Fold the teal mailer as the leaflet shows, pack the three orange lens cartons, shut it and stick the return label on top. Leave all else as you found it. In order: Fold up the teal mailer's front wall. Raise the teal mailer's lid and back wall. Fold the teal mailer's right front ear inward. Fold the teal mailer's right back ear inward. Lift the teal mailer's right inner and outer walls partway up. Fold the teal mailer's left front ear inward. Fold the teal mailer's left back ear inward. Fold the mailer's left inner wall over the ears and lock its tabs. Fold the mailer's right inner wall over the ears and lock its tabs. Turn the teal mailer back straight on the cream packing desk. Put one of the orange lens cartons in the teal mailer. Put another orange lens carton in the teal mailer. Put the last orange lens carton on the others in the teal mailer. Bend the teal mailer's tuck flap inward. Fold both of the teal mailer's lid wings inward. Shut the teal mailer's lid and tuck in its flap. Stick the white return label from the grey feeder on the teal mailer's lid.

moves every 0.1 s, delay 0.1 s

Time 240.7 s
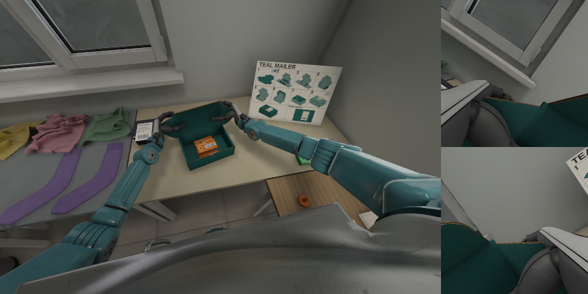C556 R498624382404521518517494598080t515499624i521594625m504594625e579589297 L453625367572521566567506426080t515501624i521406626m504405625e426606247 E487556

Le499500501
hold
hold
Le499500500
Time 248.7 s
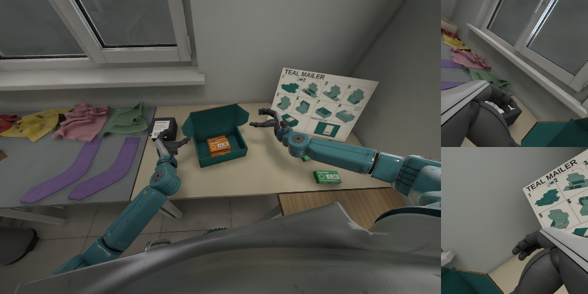C556 R546621366419531550554504584080t515499624i522594625m504594625e618577275 L460620341542530585590496457080t515501625i521406626m504405625e424611229 E487556

R515500488500503500500 L512500498500503500500e500499502 B506498515
R511500490 L510500498500502500500e500500502 B505498512
R508500493501502500500 L507500499500502500500e501500501 B504498509
R506500496 L505500499 B502499505
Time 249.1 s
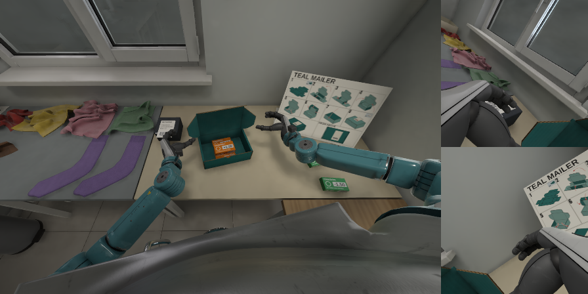C556 R551621362421531552556504583080t515499624i522594625m504594625e621575272 L465620341545530584589496454080t515501625i521406626m504405625e424611230 E487556

hold
R500500499
hold
hold
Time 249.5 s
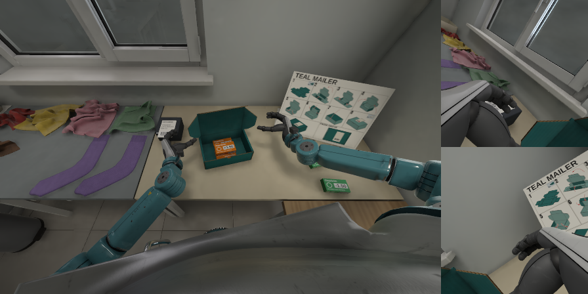C556 R552620362421530553557503582080t515499624i522594625m504594625e621575272 L465620340546530584588496453080t515501625i521406626m504405625e424611230 E487556

hold
R501500501t500502500i500497500m500499500 L499500500t500501500m500501500
R504501506502501501500t500508500i500492500m500494500 L491501502502498501500t500495500i500506500m500506500
R508502512505502501500t500513500i500487500m500488500 L483503504505496501500t500489500i500511500m500512500
R510504515506502502500t500514500i500486500m500488500 L479504505506496501500i500511500m500512500
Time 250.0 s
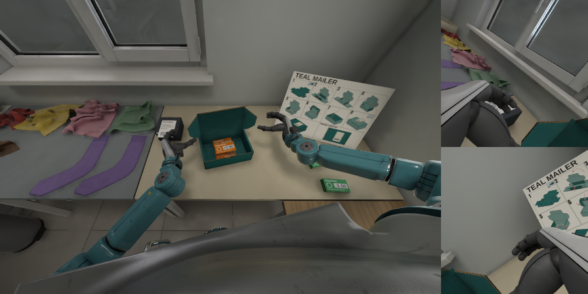C556 R553621363421529555558502582071t515504624i522588625m504591625e620577272 L463621341544529585589498454074t515499625i521409626m504409625e424611229 E487556

R509503515505502502500t500512500i500487500m500488500 L480503505506496501500t500490500i500511500m500512500
R503502513503503501500t500510500i500495500m500489500 L487501507504496501500t500491500i500511500m500512500
R498500510502504500500t500502500i500496500m500495500 L496500509501495500500t500491500i500505500m500505500
R495499509500504500500t500502500i500497500m500496500 L501499510500495500500t500491500i500505500m500504500
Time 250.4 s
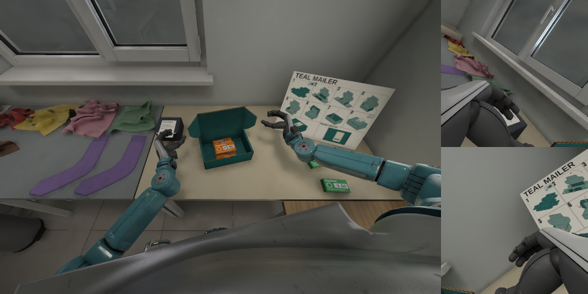C556 R555622369423524559560498580042t515518624i522575625m504575625e617581273 L456621344539523589591502460046t515486625i521424626m504425625e425611230 E487556

R495499508500504500500t500502500 L501500510500496500500t500495499i500506499m500503499
R494500508500504500500t500501500i499500500m500499500 L501500510500496500500t500500499i500503500m500502500
R494500507500504500500t500507499i499496499m500497499 L501499509500496500500t500498500i500502500e507499511
R493500503t500501500i500501500m500499500 L504499506t501488498i500507499m500503500
